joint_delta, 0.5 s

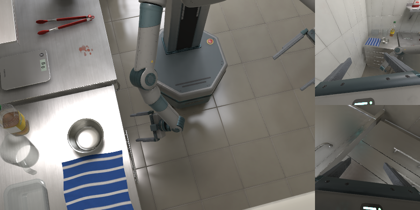R joints 58 23 -121 58 -117 93 -49, 503 -455 558, -28 -79 -55, 88 1 -47, 128. L joints 82 33 -35 97 -83 80 -4, 661 75 1297, 30 -82 -48, -93 -36 4, 128. Torso joints 679. Camera 1046 -505 2319, -34 10 -93, 24 97 2

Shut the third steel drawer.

done
